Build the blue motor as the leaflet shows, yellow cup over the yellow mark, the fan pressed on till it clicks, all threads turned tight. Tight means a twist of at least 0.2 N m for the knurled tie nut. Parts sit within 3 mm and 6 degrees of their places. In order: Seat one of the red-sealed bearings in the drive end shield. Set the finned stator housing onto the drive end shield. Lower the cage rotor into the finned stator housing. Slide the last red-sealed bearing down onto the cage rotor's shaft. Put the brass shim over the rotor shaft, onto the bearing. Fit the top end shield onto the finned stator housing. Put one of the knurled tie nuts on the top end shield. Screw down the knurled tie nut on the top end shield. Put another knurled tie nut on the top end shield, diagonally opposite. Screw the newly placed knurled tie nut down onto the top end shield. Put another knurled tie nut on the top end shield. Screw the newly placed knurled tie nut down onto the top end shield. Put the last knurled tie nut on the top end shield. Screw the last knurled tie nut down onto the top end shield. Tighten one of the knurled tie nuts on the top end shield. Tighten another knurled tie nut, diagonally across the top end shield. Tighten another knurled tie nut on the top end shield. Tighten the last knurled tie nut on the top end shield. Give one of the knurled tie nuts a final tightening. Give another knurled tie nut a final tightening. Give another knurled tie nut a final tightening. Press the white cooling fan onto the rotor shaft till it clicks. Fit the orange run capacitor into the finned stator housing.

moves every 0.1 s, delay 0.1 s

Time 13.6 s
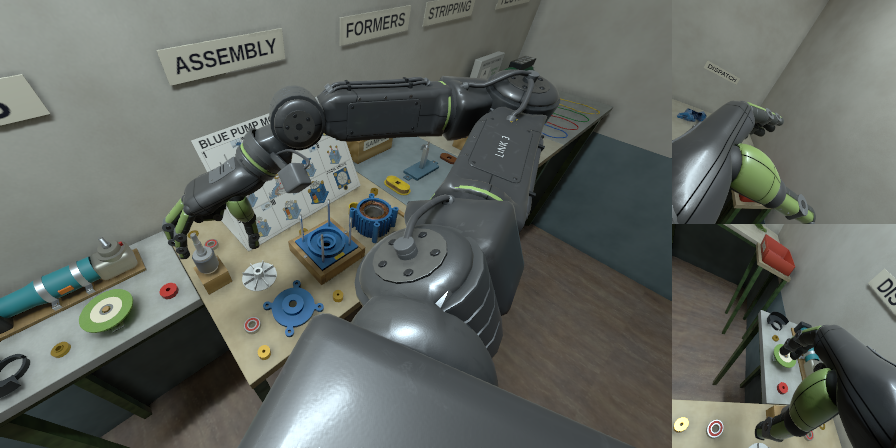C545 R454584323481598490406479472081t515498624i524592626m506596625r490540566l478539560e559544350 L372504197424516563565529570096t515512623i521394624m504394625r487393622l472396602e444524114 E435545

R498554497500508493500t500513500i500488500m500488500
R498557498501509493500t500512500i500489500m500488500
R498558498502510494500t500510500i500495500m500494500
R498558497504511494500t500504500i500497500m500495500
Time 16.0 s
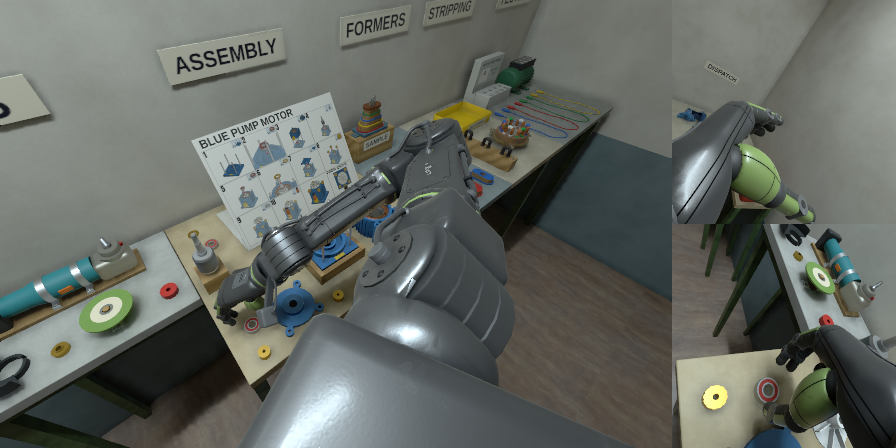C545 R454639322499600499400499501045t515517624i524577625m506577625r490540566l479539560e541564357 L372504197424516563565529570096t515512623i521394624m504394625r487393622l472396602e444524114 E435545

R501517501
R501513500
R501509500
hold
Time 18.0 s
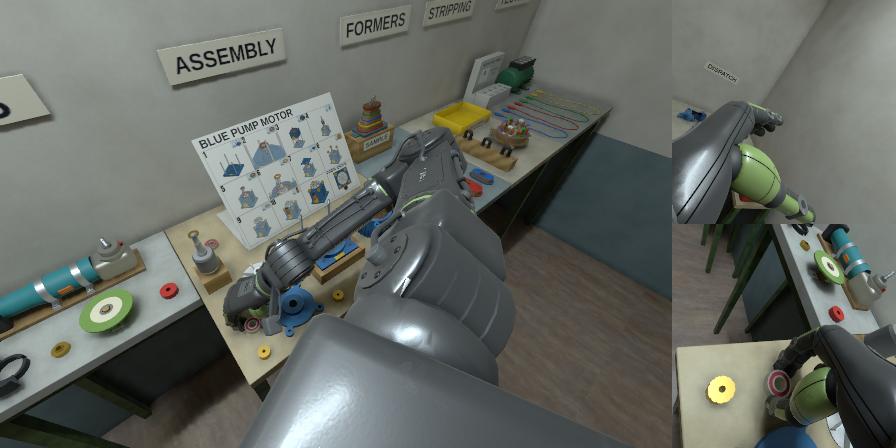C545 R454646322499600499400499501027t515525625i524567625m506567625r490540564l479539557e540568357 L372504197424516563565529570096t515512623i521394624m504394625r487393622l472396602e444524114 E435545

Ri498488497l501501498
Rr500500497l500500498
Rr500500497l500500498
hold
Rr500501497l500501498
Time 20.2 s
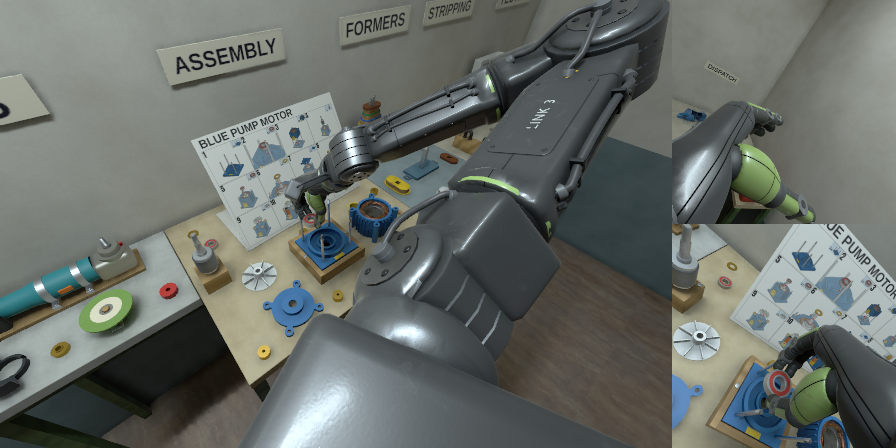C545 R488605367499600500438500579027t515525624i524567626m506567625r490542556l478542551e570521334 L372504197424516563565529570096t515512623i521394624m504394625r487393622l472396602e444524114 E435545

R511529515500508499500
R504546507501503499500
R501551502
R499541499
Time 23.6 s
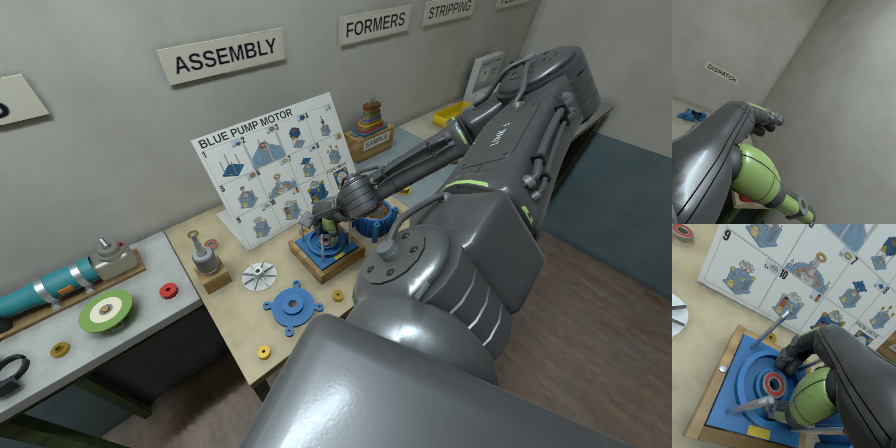C545 R492632373497600500447499585036t515521625i524572625m506572625r490541559l478541553e565536344 L372504197424516563565529570096t515512623i521394624m504394625r487393622l472396602e444524114 E435545

Rl501500503
Rr500499505l500500503
Rr500500502l500500502
Rr500500502
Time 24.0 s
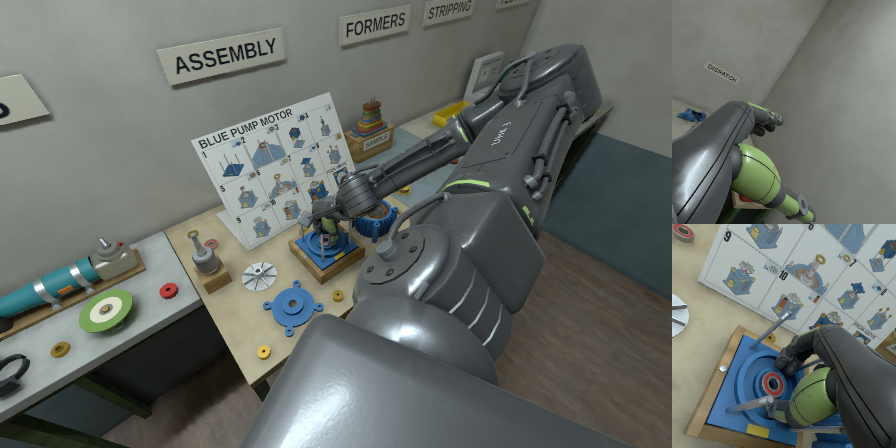C545 R492631373498600501447499585035t515522625i524572625m506572625r490540564l478540557e565536344 L372504197424516563565529570096t515512623i521394624m504394625r487393622l472396602e444524114 E435545

Rt500513500i500488500m500489500l501499502
Rr500500501
Rt500506499i500494499m500495500
Rt501516495i499492498m500493498r500500499l501500499
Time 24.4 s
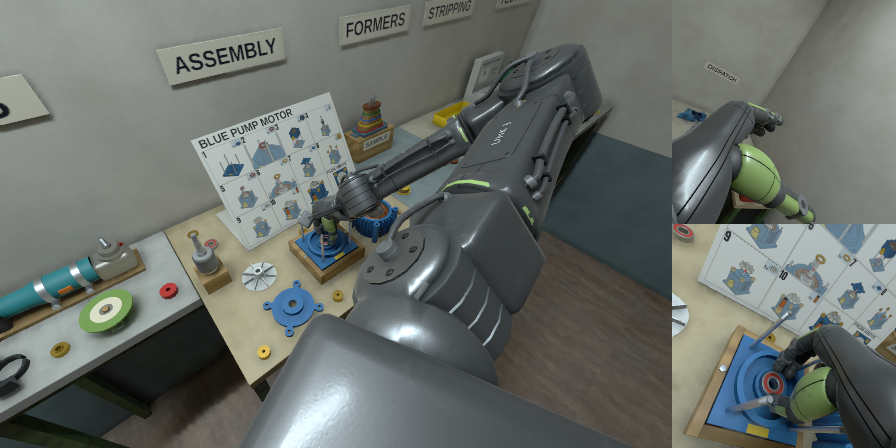C545 R492631373498600501447499585018t515530625i524563626m506564625r490540566l478539559e565536344 L372504197424516563565529570096t515512623i521394624m504394625r487393622l472396602e444524114 E435545

Rt500502500i500498500m500497500r500500501l500500501
Rt502517495i499491498m500492497r500500499l500500499
Rt504530484i497484493m499485492r500500497l500500498
Rt499495501i500502501m500501501r500501500l501500500
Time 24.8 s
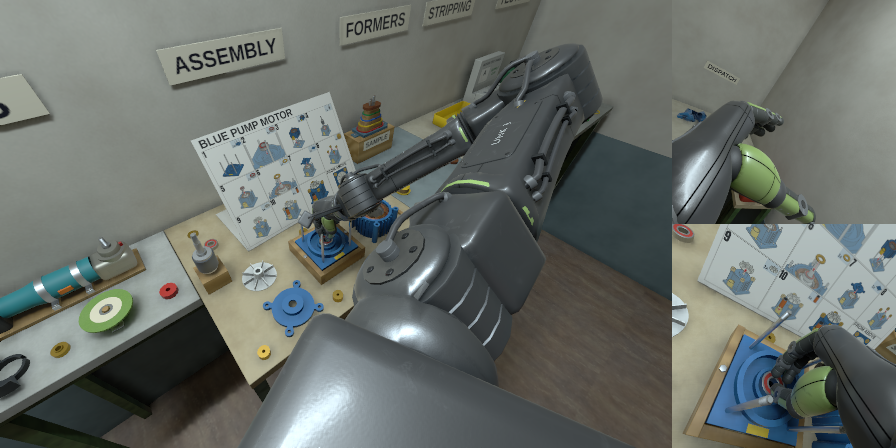C545 R492631373498600501447499585003t516540623i523557625m506558624r490540566l478539559e565536344 L372504197424516563565529570096t515512623i521394624m504394625r487393622l472396602e444524114 E435545

Rt499487504r500500501
Rl500500502
Rl500500501
hold
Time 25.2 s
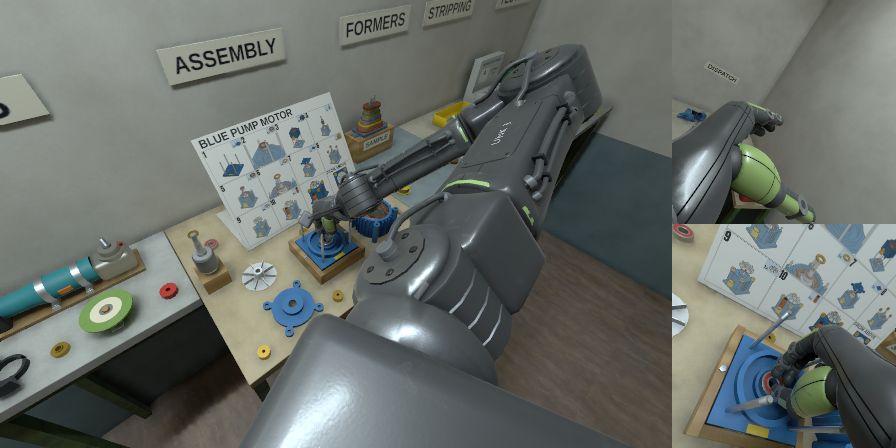C545 R492631373498600501447499585008t515535624i523559626m506559625r490540566l479539559e565536344 L372504197424516563565529570096t515512623i521394624m504394625r487393622l472396602e444524114 E435545

R499500500
R499503500
R500506499
R500507499
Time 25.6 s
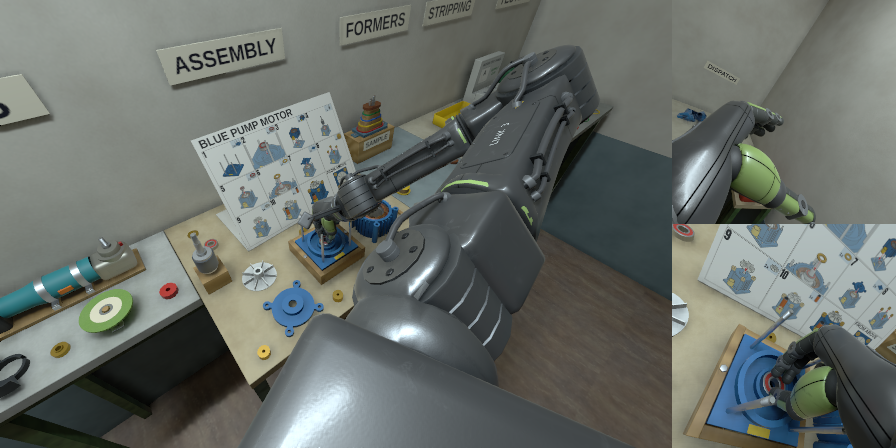C545 R492633373498600501447499585010t515534624i523559626m506559625r490540566l479539559e565537345 L372504197424516563565529570096t515512623i521394624m504394625r487393622l472396602e444524114 E435545

R499507499
R500509500
R500511500
R500514500
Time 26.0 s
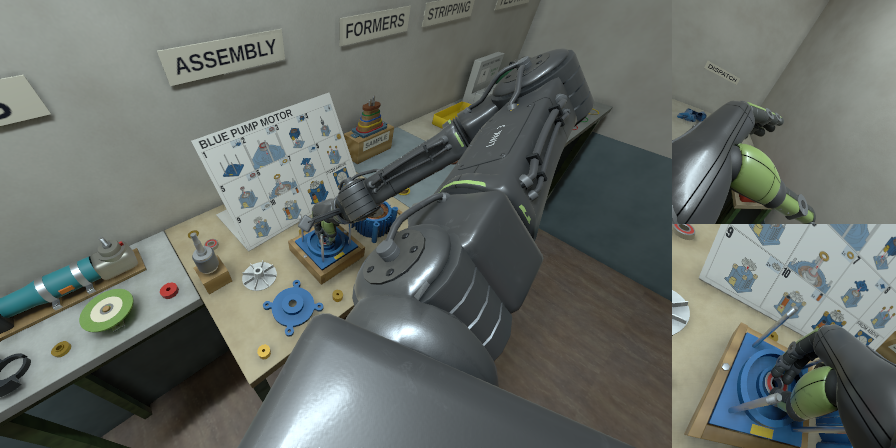C545 R492634373498600501447498585010t514534624i523559625m506558625r490540566l479539559e564537346 L372504197424516563565529570096t515512623i521394624m504394625r487393622l472396602e444524115 E435545

R501516500t501501500m500502501
R499501502500500500500
Ri501503501m501504502
Ri501502500m500502501
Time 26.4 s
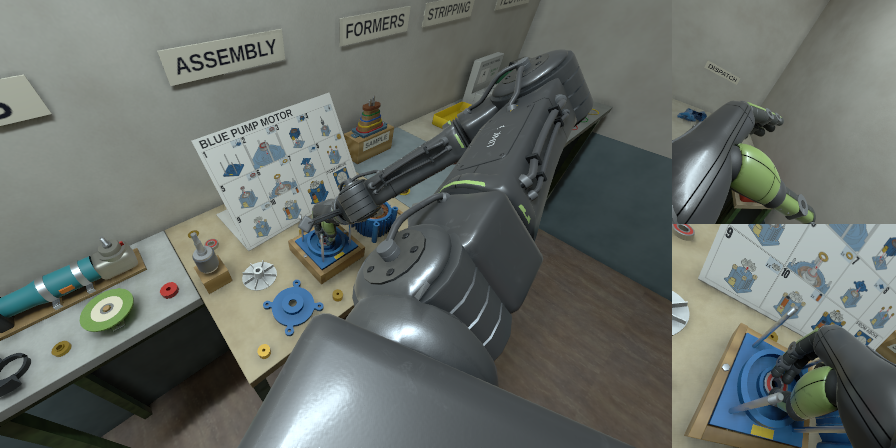C545 R491633373497600502448497585011t515533625i523559626m506560625r490540566l479539559e564538346 L372504197424516563565529570096t515512623i521394624m504394625r487393622l472396602e444524114 E435545

Rm500501500
R500502500
Ri500499500m501500500
R500503501i500499500m500499500
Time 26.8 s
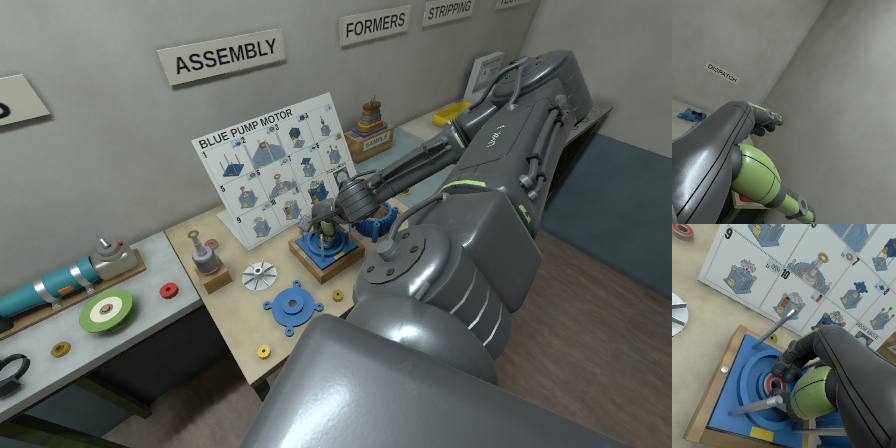C545 R491633374498600502448497585012t515533624i524560625m507560625r490540566l479539559e564538346 L372504197424516563565529570096t515512623i521394624m504394625r487393622l472396602e444524114 E435545

R500504501t501502500
R501507500499500500500
R501510501
R501513501499500499500
R502515501t502502500
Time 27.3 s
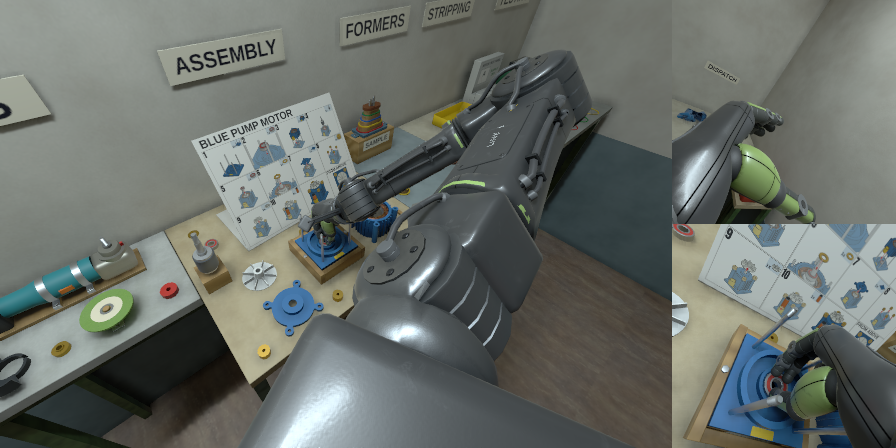C545 R491634374497600502447497585011t514534624i524559625m506560625r490540566l479539559e564538347 L372504197424516563565529570096t515512623i521394624m504394625r487393622l472396602e444524115 E435545

R502518501
R499502503500500500500i499500500
hold
hold
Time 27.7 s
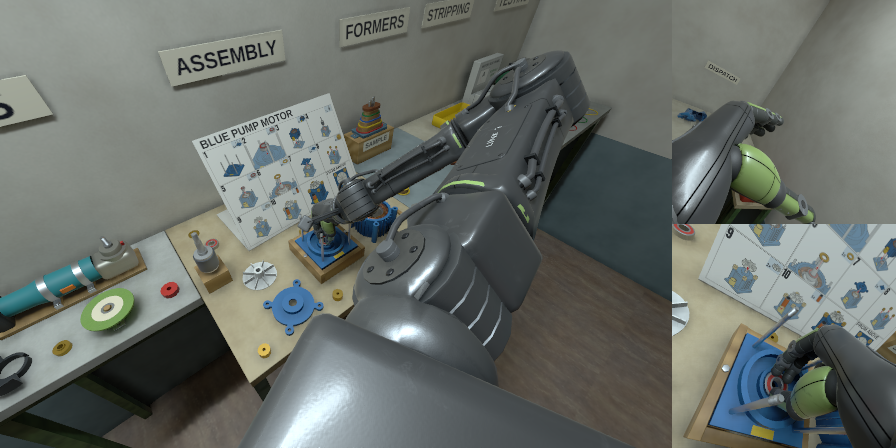C545 R491633374498600502447497585012t515533625i524560625m506560625r490540566l479539559e564538347 L372504197424516563565529570096t515512623i521394624m504394625r487393622l472396602e444523115 E435545

hold
R500502501500500500500i501500500
R500502501t501504499
R500501501t501498499i500505500m500506500
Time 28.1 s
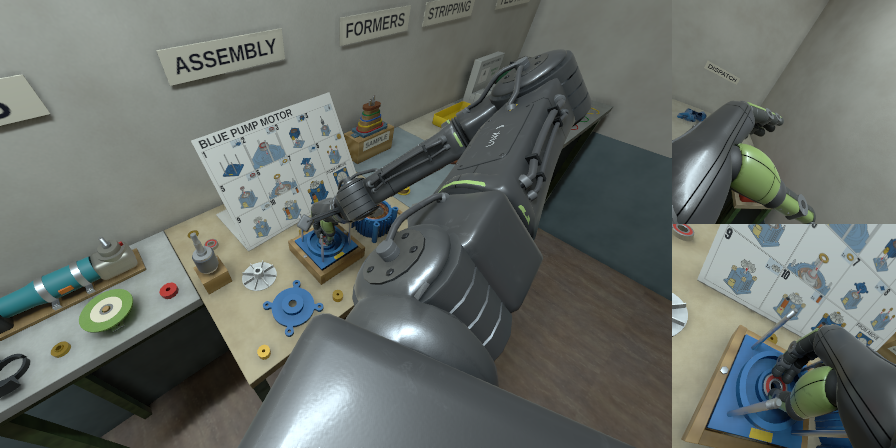C545 R491633374498600502447498585012t515533625i523560625m506560625r490540566l479539559e564538346 L372504197424516563565529570096t515512623i521394624m504394625r487393622l472396602e444524115 E435545

R500496501t501491499i500511500m500511500
R500488501t501489499i500510500
R500475501t499492500
R500465499
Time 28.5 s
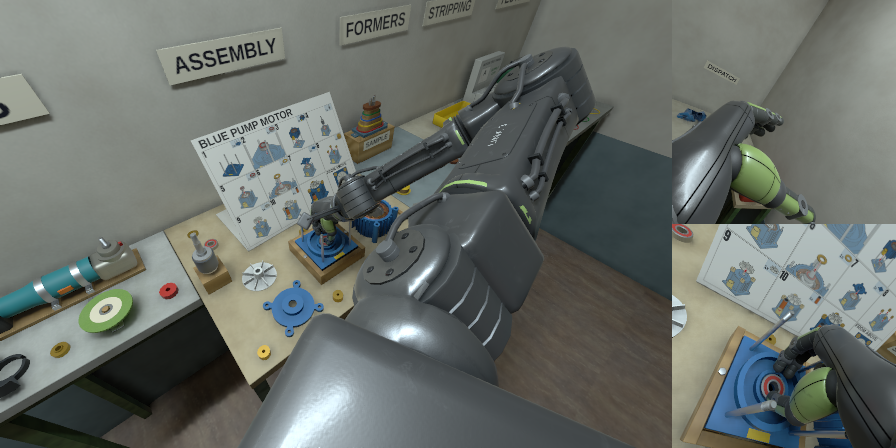C545 R491631374498600502447498585027t516526624i524569625m506569625r490540566l479539559e565536344 L372504197424516563565529570096t515512623i521394624m504394625r487393622l472396602e444524114 E435545

R500462499
R499463499
R499472500
R500482500
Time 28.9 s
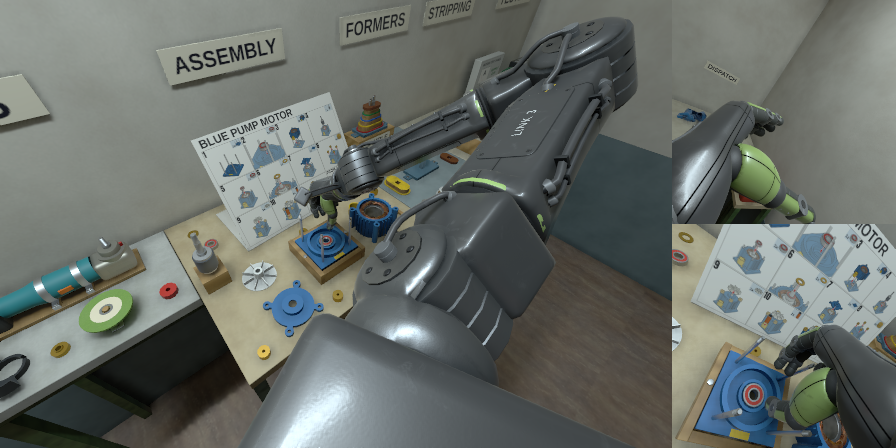C545 R491616374498600502447497585033t515523624i524570625m506570625r490540566l479539559e568527339 L372504197424516563565529570096t515512623i521394624m504394625r487393622l472396602e444524114 E435545

R499491500
hold
hold
hold
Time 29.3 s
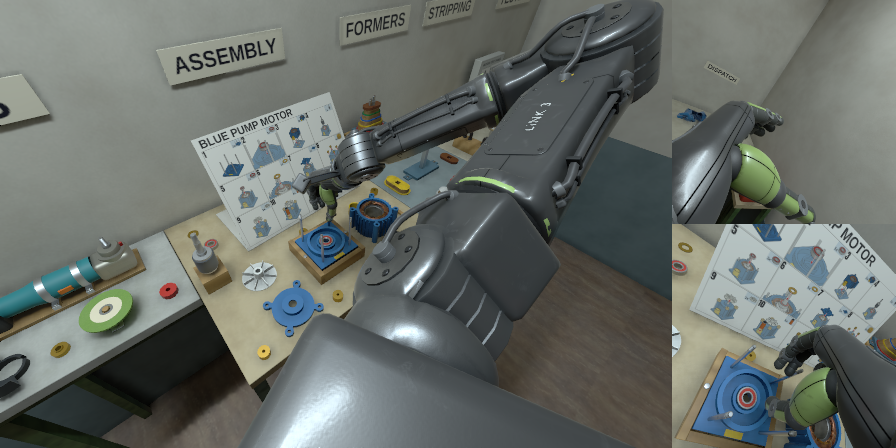C545 R491611374498600502447497585033t515523624i524570625m506570625r490540566l479539559e569524337 L372504197424516563565529570096t515512623i521394624m504394625r487393622l472396602e444524114 E435545

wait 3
R499500499
hold
hold
R500499500
hold
Rt500499501i500503500
Rt499485502i500519500m500510501r500500504l500500501
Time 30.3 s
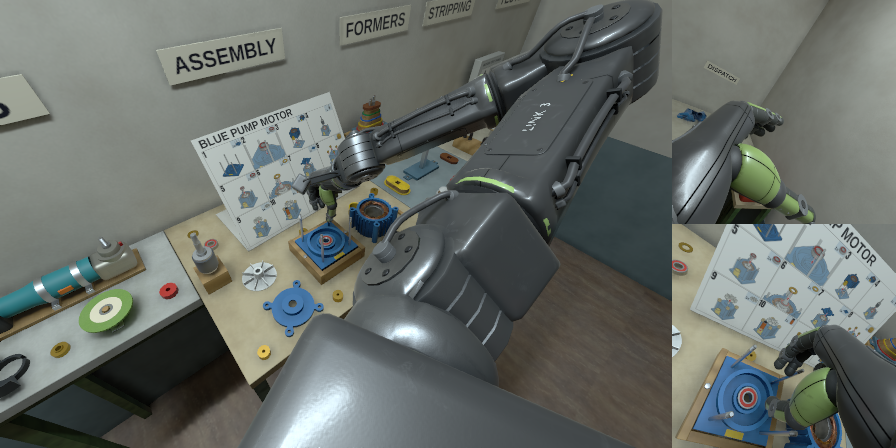C545 R491611374498600502447497585033t515523624i524571625m506570625r490540566l479539559e569524337 L372504197424516563565529570096t515512623i521394624m504394625r487393622l472396602e444524114 E435545

Rt498465498i499540494m500525499r498509529l501500515
Rt498451488i497547487m499549489r495545548l497520540
Rt499456482i497538484m498546485r494576538l492562539
Rt499473484i498523486r496577512l489583510
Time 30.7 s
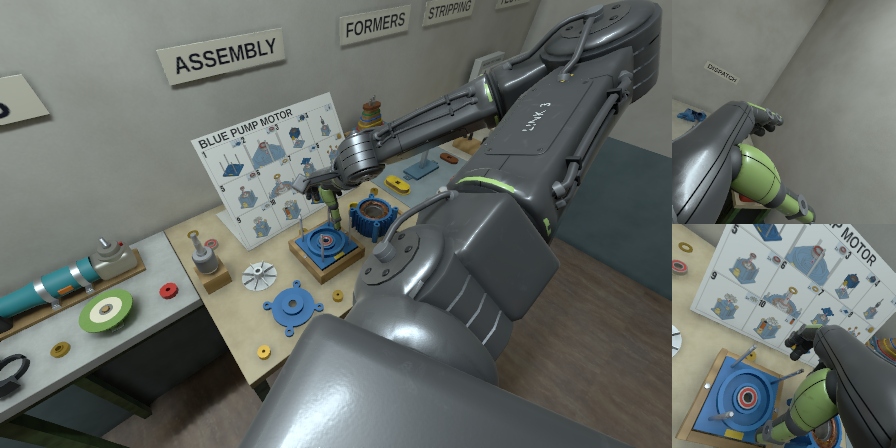C545 R491611374498600502447497585096t513483621i522614618m506606621r486561607l478545589e569524337 L372504197424516563565529570096t515512623i521394624m504394625r487393622l472396602e444524114 E435545

Rt502489490m499516490r502546494l492563489
Rt502495495r504519492l499528483
Rr503510494l501509490
R500496500501501500500t501507507i500488510m500488510r501493508l503492507
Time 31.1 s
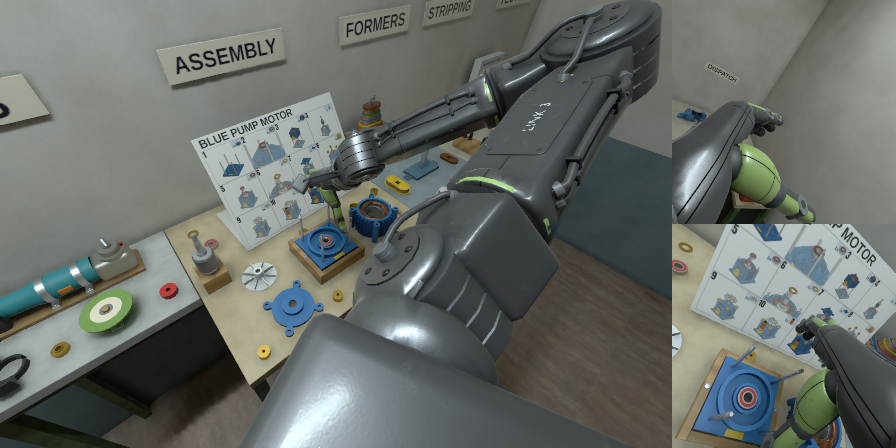C545 R491611374498600502447497585096t515464607i521630607m504630609r487625608l469621589e569524337 L372504197424516563565529570096t515512623i521394624m504394625r487393622l472396602e444524114 E435545

R502491501502503501500t500512509i500488510m500488510r500491508l502491509
R507488505506508502500t500512509i500487510m500487510r500489509l502492508
R515486510512517504500t500509506r500494504l501496503
R523487515516526507500i500496503m500496503
